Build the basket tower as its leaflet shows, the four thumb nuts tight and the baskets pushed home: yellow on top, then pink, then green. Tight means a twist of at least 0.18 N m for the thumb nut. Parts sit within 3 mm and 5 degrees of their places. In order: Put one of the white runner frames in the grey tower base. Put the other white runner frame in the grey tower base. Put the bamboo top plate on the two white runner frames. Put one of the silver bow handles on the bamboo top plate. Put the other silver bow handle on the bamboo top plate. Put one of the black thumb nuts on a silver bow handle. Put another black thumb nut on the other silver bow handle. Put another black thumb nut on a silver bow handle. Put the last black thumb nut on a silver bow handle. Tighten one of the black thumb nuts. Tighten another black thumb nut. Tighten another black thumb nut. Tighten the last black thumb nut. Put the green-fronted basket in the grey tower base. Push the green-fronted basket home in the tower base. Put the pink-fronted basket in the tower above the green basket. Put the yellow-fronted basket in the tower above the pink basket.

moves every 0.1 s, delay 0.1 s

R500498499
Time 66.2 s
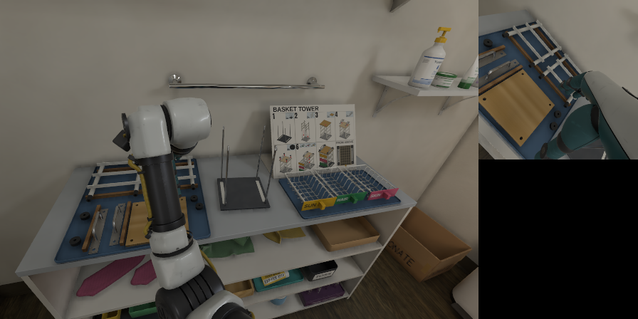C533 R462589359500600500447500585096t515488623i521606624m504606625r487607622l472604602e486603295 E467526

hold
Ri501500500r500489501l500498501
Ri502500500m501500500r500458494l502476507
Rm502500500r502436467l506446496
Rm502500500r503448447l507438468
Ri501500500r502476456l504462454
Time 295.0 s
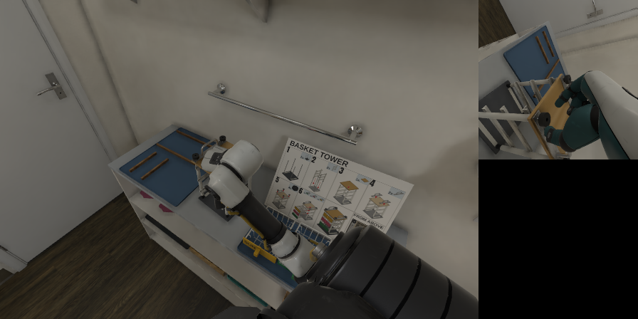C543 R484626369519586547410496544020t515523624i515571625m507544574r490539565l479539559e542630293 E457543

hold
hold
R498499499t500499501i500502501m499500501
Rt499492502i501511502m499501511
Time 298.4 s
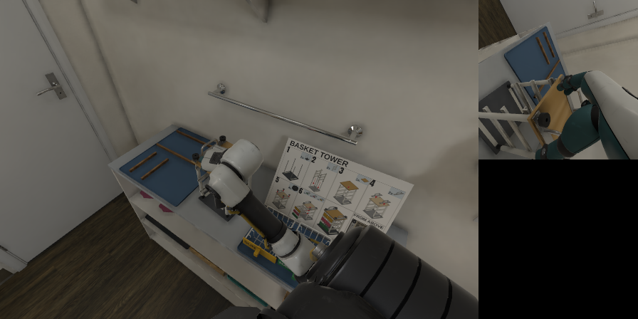C543 R484626369519587546410497543087t515496624i523596626m506600625r490540566l479539559e543630294 E457543

R495497502495491498500t500514500i501489500m500488500
R494496503493488497500t500515500i500488500m500488500
R495497504491487497500t500514500i500490500m500488500
R496497504490486497500t500511500i500488500m500488500
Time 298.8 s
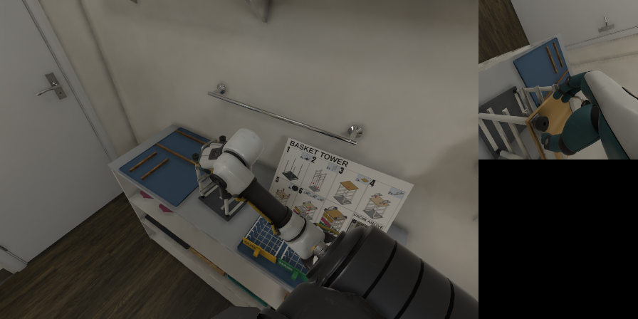C543 R482625370516589542405503530053t515515624i524581626m506585625r490540566l479539559e547625301 E457543

R497497503489485497500t500507500i500490500m500488500
R498497503488485498500t500501500i500494500m500490500
R500497504487485499500t500502500i500497500m500495500
R502497504487485500500i500498500m500499500
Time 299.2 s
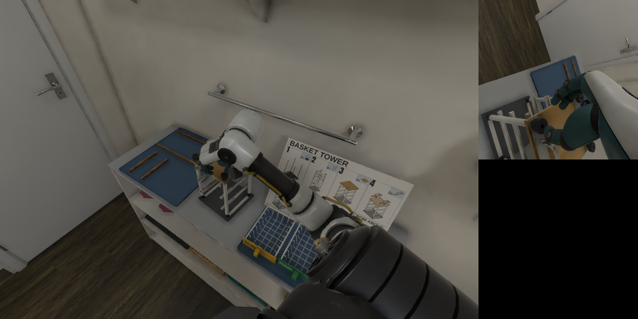C543 R481625371512595530401510509033t515522624i524571626m506571625r490540566l479539559e553616312 E457543

R503498504487485500500t501507499i500495499m500498499r500500498l500501499
R505500503487485501500t500501500i500498500r499500500l500501500
R506501503487485503500i500501500m500499500r500500501
R507501503488487504500r500500501l500500501
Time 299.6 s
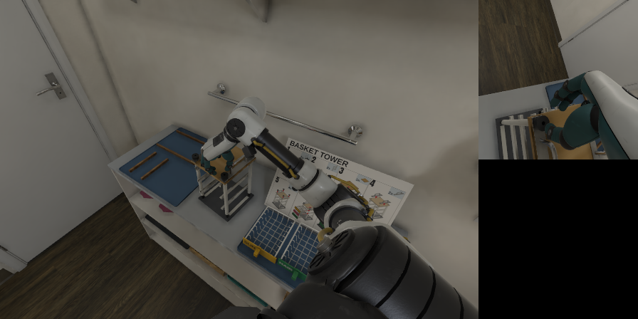C543 R483626373507599514401509485027t515526624i524567625m506569625r490540565l478540559e555607320 E457543

R507501503489489504500
R505501501492492503500
R503500500495495502500
R501499499498497501500
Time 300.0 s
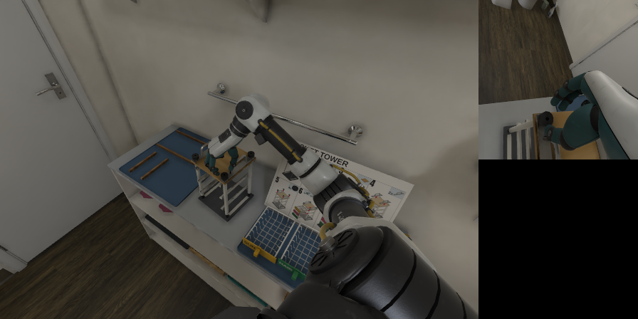C543 R486627373500600501404501471030t515524624i524569625m506569625r490540566l478539560e555602324 E457543

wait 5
R500499499
hold
hold
hold
R500502498
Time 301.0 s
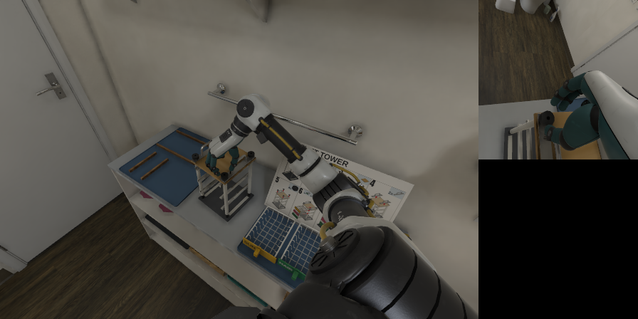C543 R486627374500600500405500469030t515524624i524569625m506569625r490540566l478539560e554602324 E457543

R500506499
R500510499
R500512499
R500511499
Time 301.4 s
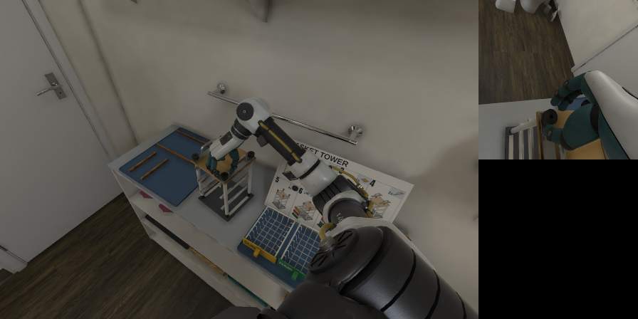C543 R486630374500600500405500469030t515524624i524569625m506569625r490540566l478539560e554603324 E457543

R499507499
R499503498
hold
R500498499
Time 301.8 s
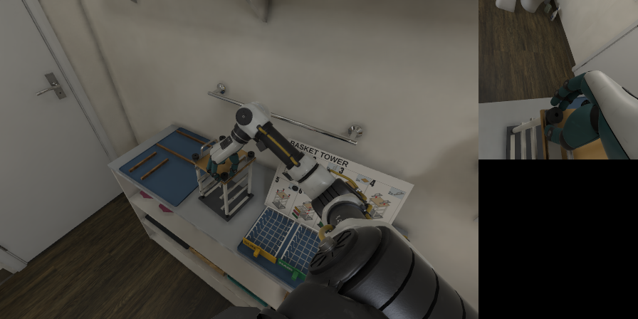C543 R486633373500600500405500469030t515524624i524569625m506569625r490540566l478539560e554605323 E457543

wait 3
R499498499t500505500i500495500m500495500
hold
Rt500505500i500495500m500495500
R499498498500504500500t500505500i500495500m500495500
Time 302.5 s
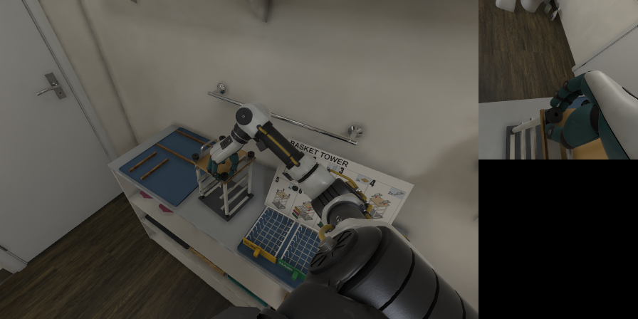C543 R486633374500600500405500469023t515528624i524566626m506566625r490540566l478539560e554605323 E457543

R499498499500520500500t500503499i500498499m500499499
R500499499500538500500t501509497i499496498m500497498r500500497l501500498
R500499498500547500500t502514496i499494498m500496498
R499498497501548500500m500495498r500500497l501500497
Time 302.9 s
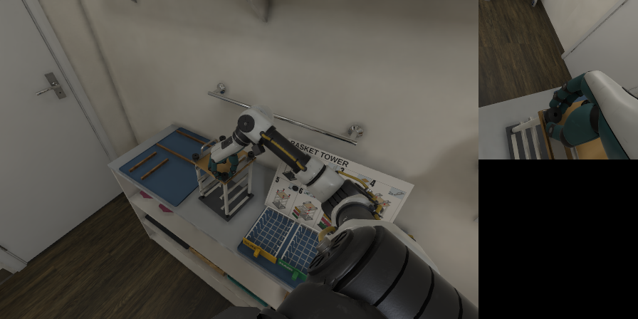C543 R486633374500600500400500496019t514530624i524564625m506564625r490540566l478539559e561603320 E457543

R498498498501548500500i499492498m500494498r500500497
R498498498500549500500r500500497l501500498
R498498499500551500500r500500497l500500498
R498498499501551500500r500500497l500500498
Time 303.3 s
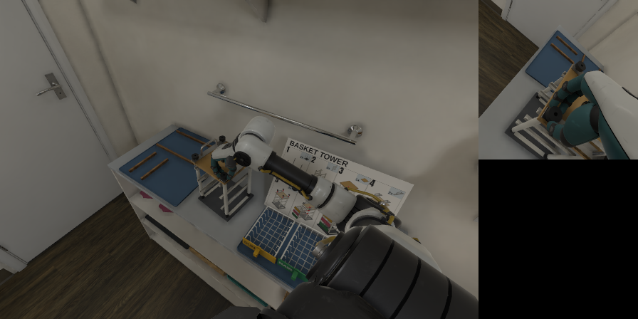C543 R486633374500600500420500560017t514531624i524564625m506563625r490540562l479540556e564609312 E457543

R498498499501550500500t503511497i499494498m500496498
R498498499500535499500t501505499i500498500m500499500r500501500
R498498499500514499500t499500500i500501500m500501500r500500502l500500501
R499498500500487499500t500498500i500503500m500503500
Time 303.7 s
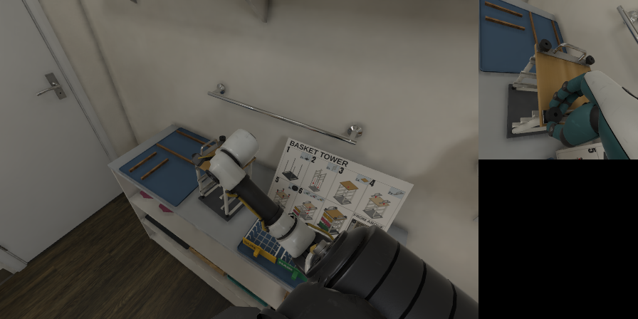C543 R486633374499600500472500596018t514530624i524564625m506563625r490540559l479540554e541627301 E457543

R499499500500465499500t501497500i500504500m500504500
R500499500500453499500m500503500
R500499498500448500500
R499498498499448500500r500500501l501500501
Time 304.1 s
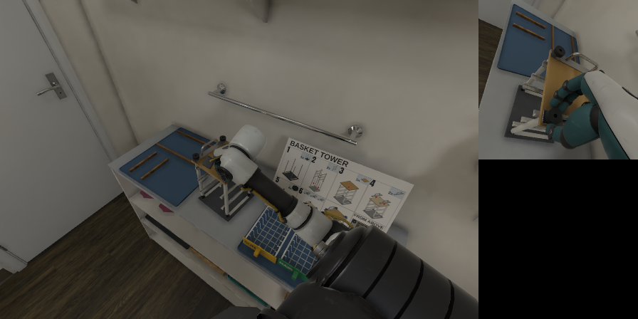C543 R486633374500600501438500579025t514527624i524567625m506567625r490540561l478540555e556618307 E457543

R498498498499449500500t501499500m500501500r500500502l500500502
R497498499499452501500t501506500i499495500m500496501r500500505l500499504
R498498500500452501500t501505500
R499498500500450501500t500505500i500494500m500495500
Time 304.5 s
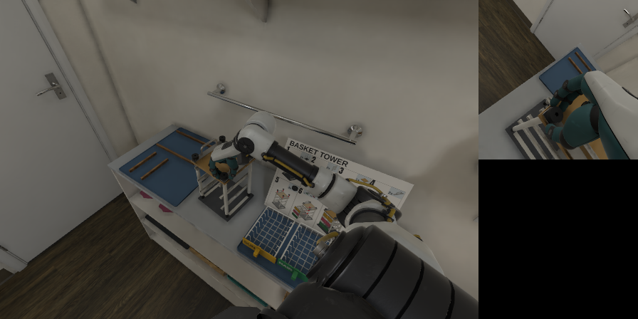C543 R486633373501600500402501520025t515527624i524567625m506567625r490540563l478539557e565603317 E457543

R499498499499461501500t500502499i500498499m500499499
Rt500508498i499496499m500497498r500501498l501501498
R500498499500495500500t501514496i499495498m500495497r500500497
R500498498500500500500t500514496l501501497
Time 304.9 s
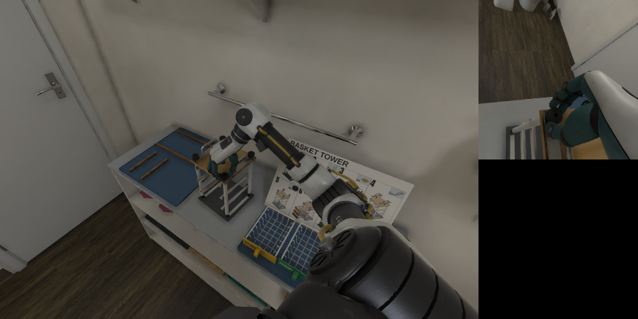C543 R486633373500600500405500470019t516529624i524564625m506564625r490540566l479539559e554605322 E457543

R499498498500513500500t499510498m500496499r500500497l501500497
R499498499500532500500m500495499r500500497
R500498499501545500500t500510497r500500497l500500498
R500498499501548500500r500500497l500500498
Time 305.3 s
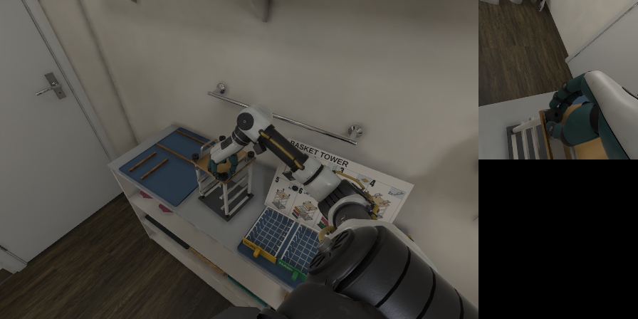C543 R486633373500600499401500489018t515531625i524563625m506564625r490540562l479539555e560604320 E457543

R499498499500548500500t501511497i499494499m500494498l500500498
R498498499500549500500t502512496i498493498m500493497r500501497l500501498
R498498499500551500500t502513496l500501498
R498498500501551500500
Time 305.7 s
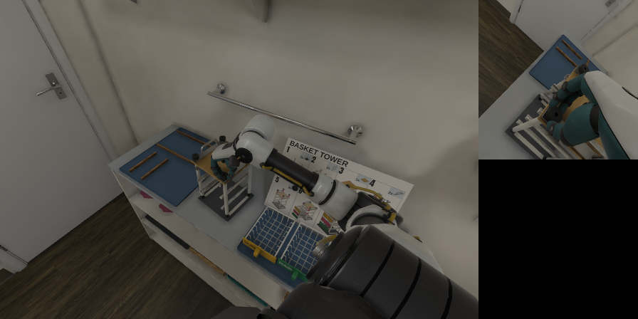C543 R486633374500600500416500554017t514531624i524563625m506564625r491540559l479540553e565608313 E457543

R499498501501551500500r499501499l500501499
R499498500500542499500t501508498i499496499m500497499r500501499
R499498499500523499500t500501500i500499500m500501500r500500501l500500501
R499498500500498499500t500498500i500502500m500502500r500499501l500499501
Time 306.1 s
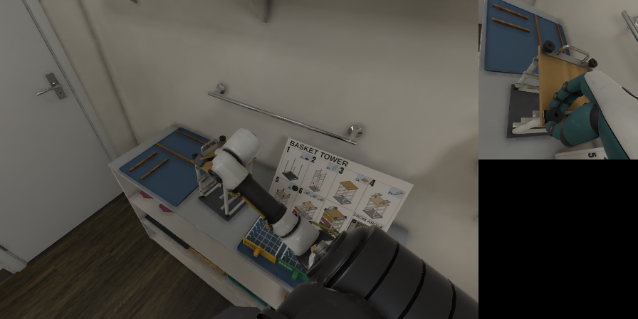C543 R486633374499600500469499595018t515531624i524563625m506563625r490541557l479541551e542627301 E457543

R500498500500473499500t500497500i500505500m500504500
R501499500500456499500t500497500m500504500
R501499498500449499500m500503500
R499499498499448500500m500501500
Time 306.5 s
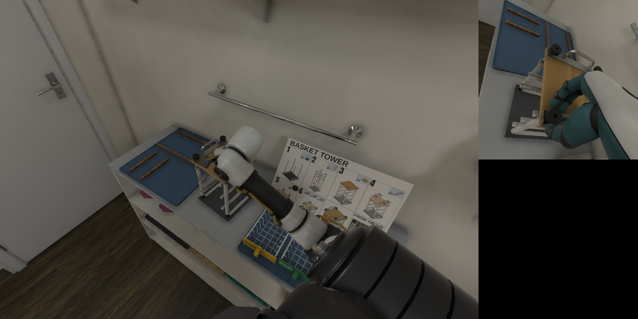C543 R486633374500600501444500583026t514526625i524567625m506567625r490540558l478540552e554620306 E457543

R498498498499450501500t500499500r500500503l501499502
R497498499499451501500r500500504l501498503
R498498499499452501500t501506500i500495500m500495500r500500507l501499507
R498498500499450501500r500500506
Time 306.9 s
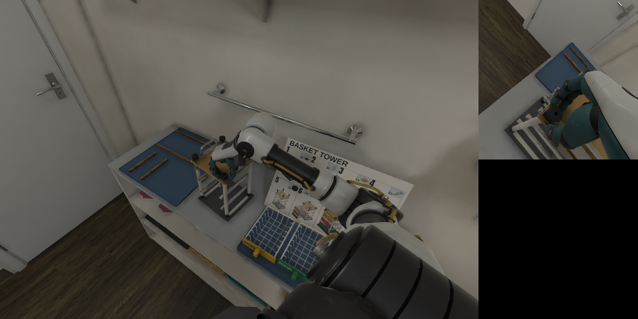C543 R486633374501600500404501527028t514526625i524568625m506568625r490540560l479539554e566604316 E457543

R498498499499455501500i500495500m500495500
R498498499500473501500t500502499i500499499m500500499r500500501
Rt500507498i499497499m500498499r500500499l500500499
Rt500514495i499495498m500497498r500500497l500500497
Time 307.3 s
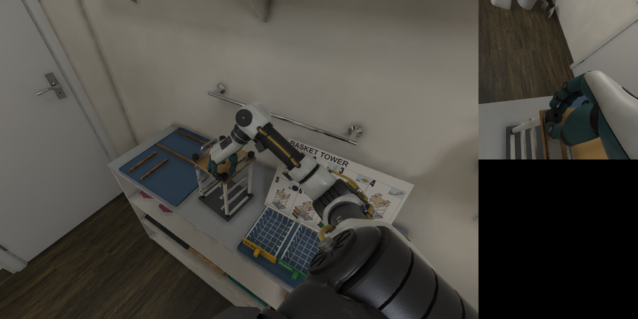C543 R486633373500600500405500470020t516529625i524565626m506564625r490540566l479539560e554605322 E457543

R500497498500507500500t500514495i499494498m500495498
R500498498500524500500t500514496i499493498m500494498r500500497l501500497
R500498498500540500500r500500497l501501497
R499497498500547500500r500500497
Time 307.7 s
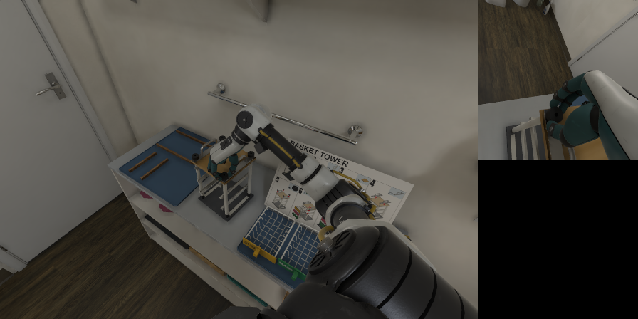C543 R486634374500600500401500483018t515531624i524565625m506563624r490540563l479539557e558604321 E457543

R499498499500549500500r500500497l500500498
R498498499500549500500t503512497r500500497l500500498
R498498499501550500500
R498498500501551500500
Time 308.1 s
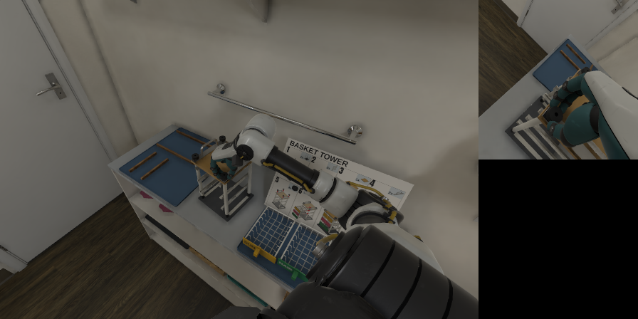C543 R486634374500600500412500548018t514531624i524564625m506563625r490540559l479539554e566606314 E457543

R499498500500552500500t503513496r500501498l500501498
R499498500500548500500
R498498499500531499500
Rt502514496r499501499l500501499
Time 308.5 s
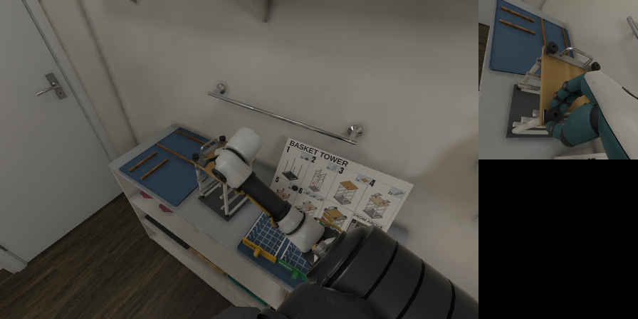C543 R486633374499600500464499593018t515530624i524564625m506562624r491541557l479540552e544626302 E457543

R499498500500502499500
hold
Rt503514496r500502499
Rt501507498i499497499m500498499r500501500
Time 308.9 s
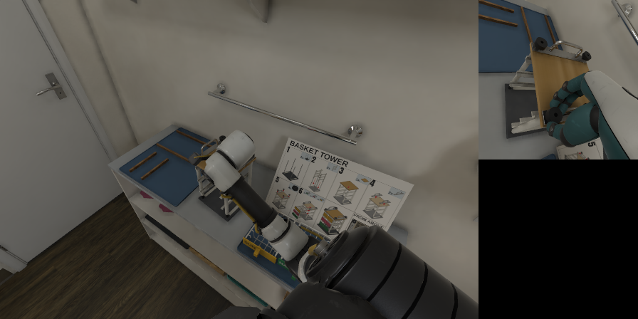C543 R486633374499600501475499597017t514531624i524564625m506562624r490541556l478541551e538628300 E457543

Rt499500500i500499500m500499500r500499500
R499498500500488499500t500498500i500502500m500502500
R499498500500469499500t500497500i500504500m500504500r500499500
R500498499500455500500i500504500m500504500
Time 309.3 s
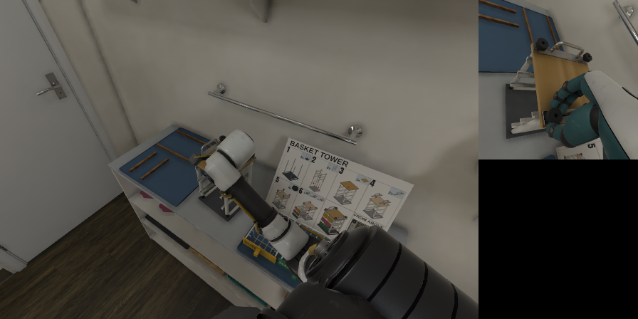C543 R486633374500600501470499595020t513528625i524564625m506563625r490541556l478541551e540627301 E457543

R500499498499450500500i500501500
R500499498499449500500
R499499498499449501500t500499500m500501500r500499502l501498502
R498498499499451501500t501502500m500500501r500499506l500498505
